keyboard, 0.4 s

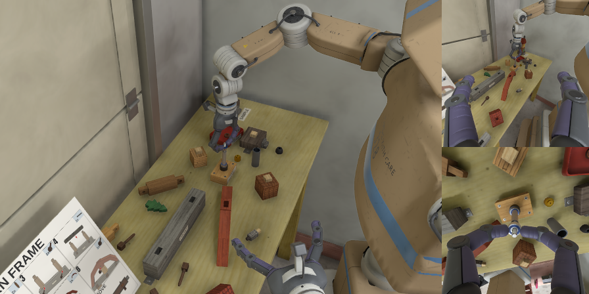R 36 916 1075, 0 100 0, 67 0 74, 15, tips 0 -17 130, 0 14 129. L 118 646 516, -17 22 96, 97 -12 20, 126, tips 0 75 146, 0 -74 147. Base. Camera 1035, 2 65 76, 100 -3 0

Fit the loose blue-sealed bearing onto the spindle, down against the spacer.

R> f3 x15 thumb 0 -8 9 index 0 8 10
